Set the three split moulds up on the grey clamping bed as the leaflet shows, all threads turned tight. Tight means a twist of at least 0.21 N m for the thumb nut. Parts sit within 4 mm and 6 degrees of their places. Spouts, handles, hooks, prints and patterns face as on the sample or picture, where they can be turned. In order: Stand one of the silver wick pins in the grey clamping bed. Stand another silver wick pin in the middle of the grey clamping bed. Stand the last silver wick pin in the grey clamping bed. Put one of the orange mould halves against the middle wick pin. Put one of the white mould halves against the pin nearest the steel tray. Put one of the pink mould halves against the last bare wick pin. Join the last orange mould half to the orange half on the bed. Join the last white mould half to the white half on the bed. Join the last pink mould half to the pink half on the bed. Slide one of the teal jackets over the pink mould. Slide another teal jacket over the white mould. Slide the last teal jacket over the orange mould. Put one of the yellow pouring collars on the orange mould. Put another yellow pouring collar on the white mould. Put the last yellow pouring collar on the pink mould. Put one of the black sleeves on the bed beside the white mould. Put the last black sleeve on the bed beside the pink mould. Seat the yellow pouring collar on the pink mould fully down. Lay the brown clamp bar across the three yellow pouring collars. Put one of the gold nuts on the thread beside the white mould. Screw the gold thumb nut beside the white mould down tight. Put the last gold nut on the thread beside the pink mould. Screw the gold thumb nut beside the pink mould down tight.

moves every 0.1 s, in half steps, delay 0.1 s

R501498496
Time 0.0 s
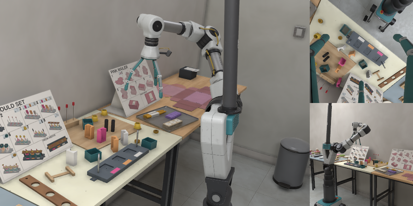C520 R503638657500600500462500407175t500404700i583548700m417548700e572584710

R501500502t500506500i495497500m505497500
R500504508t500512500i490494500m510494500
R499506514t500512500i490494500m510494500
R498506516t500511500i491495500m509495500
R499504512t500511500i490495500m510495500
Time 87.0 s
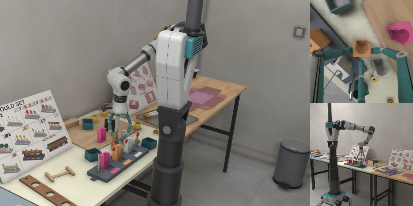C520 R473711672500600501512499599037t500472699i524517699m485508696e528588718

R498448473500508500500t500509498i491487497
R490438453500516500500
R470434427500522500500
R447434412500526500500e429494488
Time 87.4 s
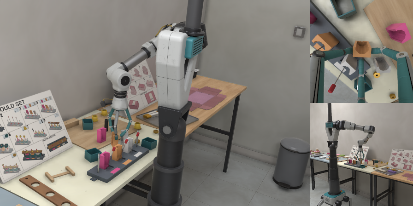C520 R472703667500600500518500598036t500472699i524517699m486508696e529586719

R428438401500528500500i491486497
R421442399500530498500
R424442396500534498500
R431442400500536498500
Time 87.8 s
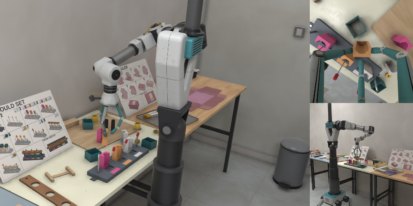C520 R460693651500600500534500594036t500472699i525517699m486508696e514586715

R455442410500538500500
R483444424500538500500
R523444446500538500500e486486497
R560444463498538500500e516484510
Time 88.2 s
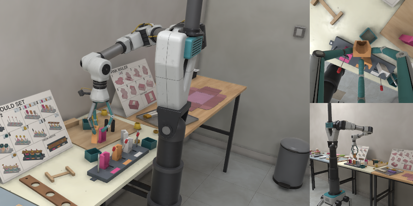C520 R453683636501600500554499584036t500472699i525517699m486508696e498586708

R592446482498538500500e549480528
R616450494500538500500i491486497e568484534
R631458504500536498500e582488535
R634466505500534498500e587490532
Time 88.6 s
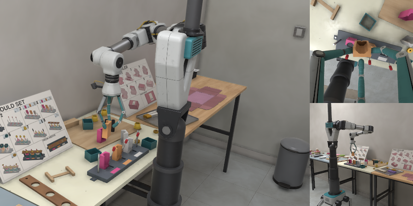C520 R468674634501600499572500570036t500472699i525517699m486508696e503583711

R623480500500530498500e580496529
R607496492500526498500e561504518
R577520485500520498500
R550544481500516498500
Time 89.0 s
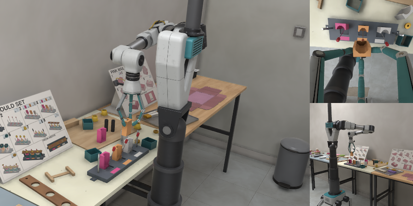C520 R489672634501600499583500556037t500472699i526516699m486508696e516583716

R526580484500510498500
R511606486
R506620493500502498500
R503618497e505552487
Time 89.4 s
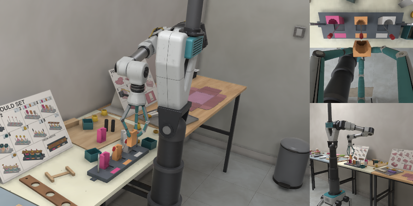C520 R494686632502600499586499551037t500472699i526516700m486508696e516590715

R502596499e506538491
R500570498e504526493
R501538496
hold
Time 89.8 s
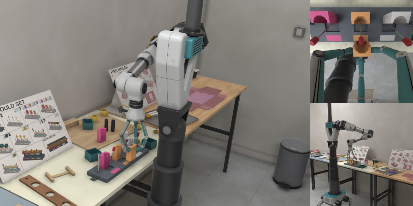C520 R494702632503600499586498551037t500472699i526516700m486508696e516599712

hold
hold
R489504504
R475510509500502500500
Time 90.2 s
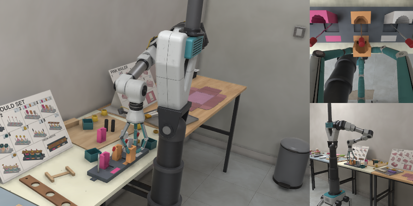C520 R494703632502600499586498551037t500472699i526516700m486508696e516600712

R463512516
R461508518
R463502520
R465498517
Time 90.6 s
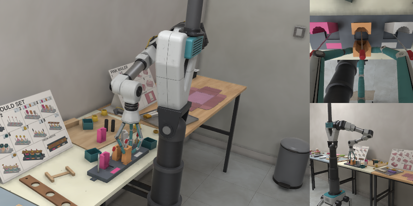C520 R488706635503600499587498550037t500472699i526516700m486508696e515599712

R472498514
R477500509
R487504505
R494510501
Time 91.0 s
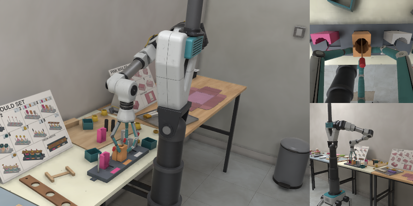C520 R483706638503600499587498550037t500472699i526516700m486508696e515598712

R499512498
R499514498
hold
hold
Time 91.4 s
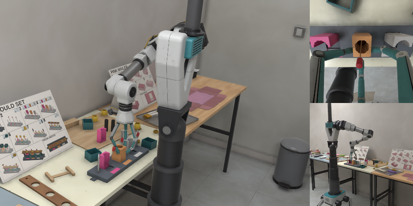C520 R482708638503600499587498550037t500472699i526516700m486508696e514599712

hold
hold
Rt500506499i492490497
Rt500502500i497496499
R502498499t500499500i501500500
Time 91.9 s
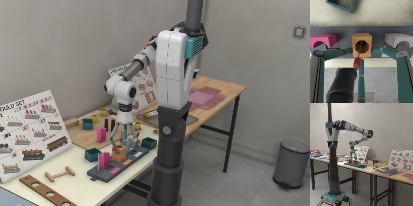C520 R482708638502600499587498550037t500472699i526516699m486508696e514599712

R500494498t500499500i502501500m499501500
R500482498t500498500i502501500m498501500e503484507
R500462498t500498500i502501500m497502500
R501430496t500494500i505502500m492504501
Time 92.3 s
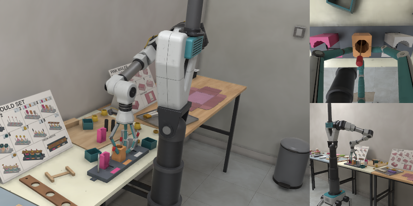C520 R482708638502600499587498550041t500470699i528518699m485508696e514599712

R502406499t500492500i507503500m485509502
R503398507502498500500t500495500i505501500m486508502
R502406519502492499500t500498500i501500500m490506502
R502430544505482497500m495503501
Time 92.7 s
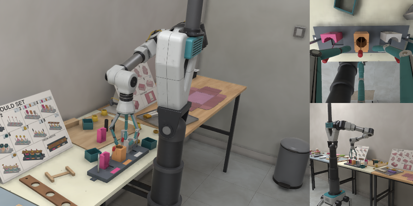C520 R482694638502600499587499550060t500462699i534520699m472516698e516592714

R501456568508468494500e550448524
R501484593509454490500e555454521
R502506607511442488500e552462516
R502524613511436486500
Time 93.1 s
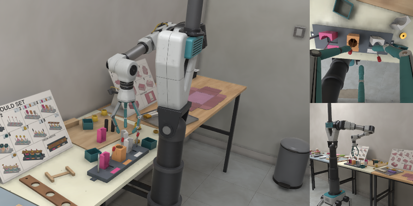C520 R482685649504600503577494563063t500462699i533520699m467519699e522584718

R503532612512432484500
R501538611510432482500
R501542611509432479500
R501546611508438481500
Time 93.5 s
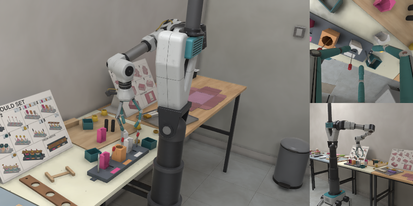C520 R483690669511599512547484587063t500462699i533520699m467519699e529580720

R503548603506448483500
R502544581505462489500
R502538554504476493500
R502522527503488497500e498500500
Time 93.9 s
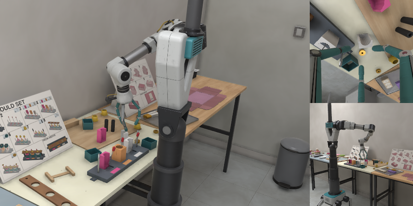C520 R483698688516597520515478596063t500462699i533520699m467519699e531581720

R502510509
hold
hold
R501512496
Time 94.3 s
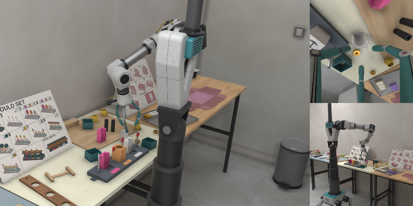C520 R483701692516596522509477597063t500462699i533520699m467519699e530581720

R499526496
R501538496502500500500
R501542496
R503536497
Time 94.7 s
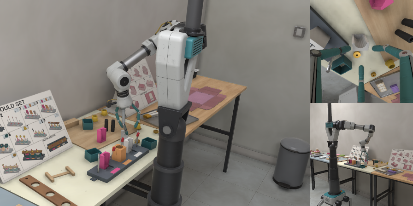C520 R483705692516596522509476597063t500462699i533520699m467519699e528582719

R501528496
R501514496
hold
hold
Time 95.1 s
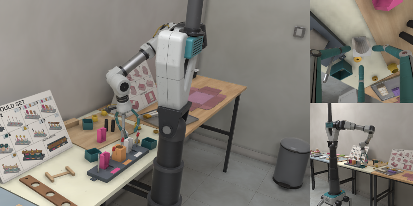C520 R483711692516596523509476597063t500462699i533520699m467519699e526585718

hold
R500500498t500505500i495497500m505497500
Rt500511500i491494500m509495500
Rt500512500i490494500m510494500
Rt500501500i498499500m502499500
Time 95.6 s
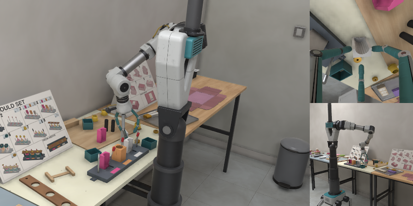C520 R483711692516596523509476597054t500467699i529517700m471516699e526585718

Rt500503499i494495498m503498499
Rt500507497i489491496m507496497
Rm509495497
R503494497t500511498i489490497m509495498
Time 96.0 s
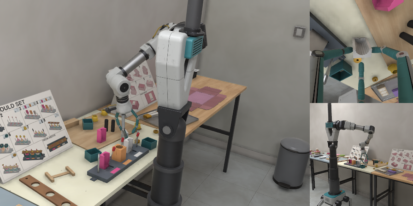C520 R483711692516596523509476597044t500470699i525516699m478513698e526585718

R503478497
R503456495i492488498
R505424487500504500500
R512400476498510500500
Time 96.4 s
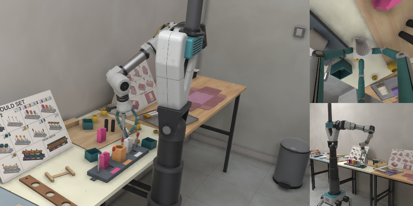C520 R483709692516596523509476597036t500472699i524517699m487508696e527584719

R520386459498520501500i491487497
R529386447498530501500e545462508
R536394432498542501500e539468507
R542404426496552501500e536472504
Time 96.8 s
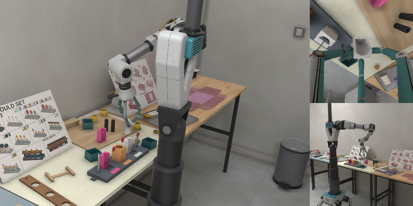C520 R486691687517597520519477596036t500472699i524517699m487508696e534578720

R543418420496560499500
R545428420497566497500
R546438416497568495500i491486496
R549450415497568493500
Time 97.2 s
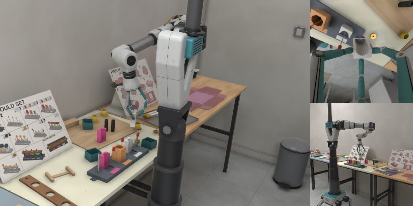C520 R494676673521597511549479585036t500471699i524517699m487508696e538574721

R546470418497560493500
R542494426499552494500
R532526440499538494500
R525556453501526496500
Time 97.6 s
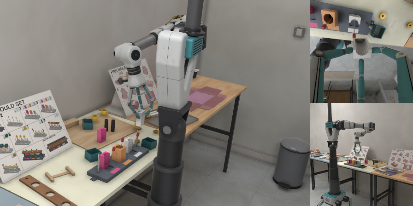C520 R502670659527596501576478561036t500471699i525516699m487508696e539575721

R515590471500514498500e480534497
R510612484500508500500e475540492
R504622493i492486497e475544492
R503616497e474546488
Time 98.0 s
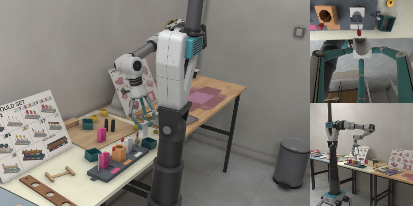C520 R505684653529596498582476552036t500471699i525516699m487508696e533581720

R503594497
R500566498
R502536499
hold
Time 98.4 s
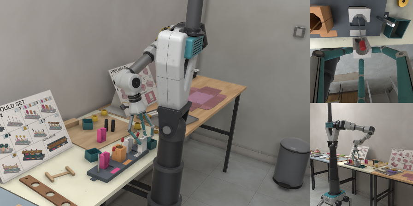C520 R505701653529596497583476551037t500471699i526515700m487508696e528588718

hold
hold
hold
R487502501501500502500
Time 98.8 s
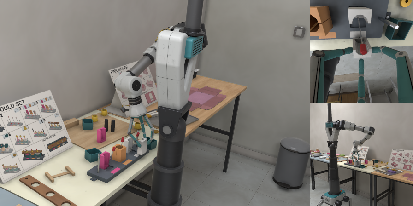C520 R506703653529596497583477551037t500471699i526515700m487508696e528589718

R474508504503500503500
R463510510
R460508515503500503500
R461502518
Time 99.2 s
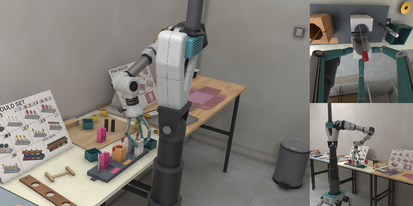C520 R501705654527596499583477551037t500471699i526515700m487508696e526590717

R465500519
R472498514
R477498509
R487504503
